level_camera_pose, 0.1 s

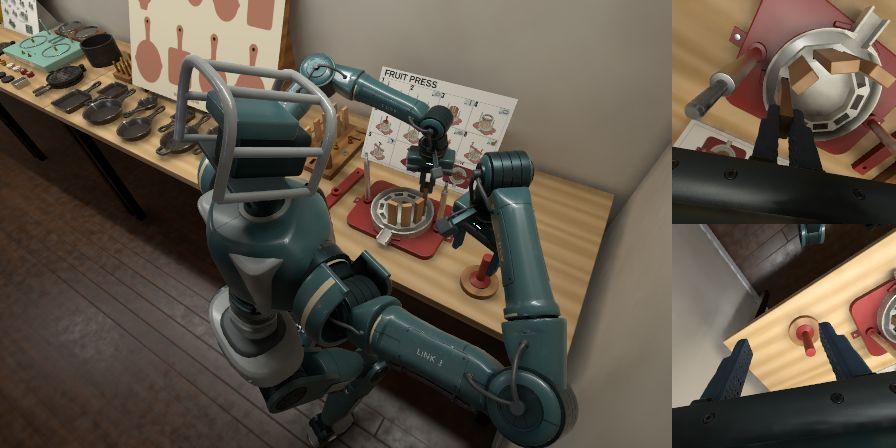R 208 603 408, 0 100 1, -60 -1 80, 69. L 182 750 732, 0 100 1, -96 -1 27, 11. Base. Camera 896, -6 77 64, 100 8 0
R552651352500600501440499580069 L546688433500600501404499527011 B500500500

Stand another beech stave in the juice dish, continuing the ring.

L545688433500600500403500526000
